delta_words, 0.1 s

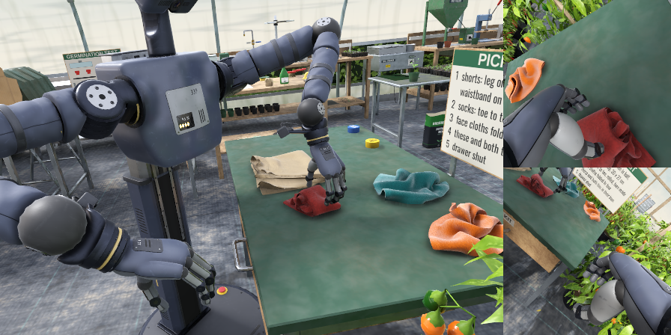R -144 378 408, 13 99 5, 94 -14 32, 48, tips 15 16 124, 21 79 126, 4 78 125, -13 79 122, -28 81 109. L 150 430 827, -14 96 24, -48 -28 83, 68, tips 15 -5 125, 21 -88 126, 4 -88 125, -13 -89 121, -27 -90 109. Base. Camera 1317, -3 38 92, 100 9 0

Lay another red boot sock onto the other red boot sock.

R right 0t500500500i500500500m500500500r500500500l500500500 L right 1 down 25 near 1 tipaway 1 open 1t500500500i500500500m500500500r500500500l500500500 B500500500
